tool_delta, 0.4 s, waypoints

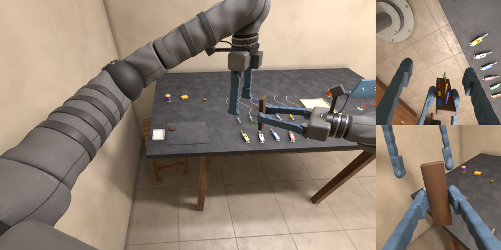R 241 354 419, -80 24 55, 57 0 82, 32. L 164 326 445, 12 99 -9, 57 0 82, 86. Camera 631, 0 69 72, 100 0 0

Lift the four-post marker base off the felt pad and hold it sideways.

R496501499499529500489 L481523490499500500440
